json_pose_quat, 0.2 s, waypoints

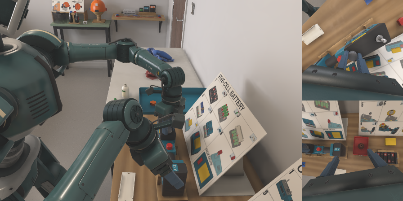R 472 -200 1077, 52 13 -84, 26 -97 0, 88. L 506 71 986, 0 0 -100, 73 68 0, 26. Base. Camera 390 -604 1511, 6 86 -51, 100 -5 4
{"right": {"position": [0.472, -0.200, 1.077], "rotation": [0.035, -0.952, -0.125, -0.277], "gripper": 0.088}, "left": {"position": [0.506, 0.071, 0.986], "rotation": [0.001, -0.400, -0.917, -0.002], "gripper": 0.026}, "base": [0.000, 0.000, 0.000]}

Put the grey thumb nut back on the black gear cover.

{"right": {"position": [0.473, -0.200, 1.077]}, "left": {"position": [0.506, 0.071, 0.985], "rotation": [0.001, -0.396, -0.918, -0.001], "gripper": 0.041}}
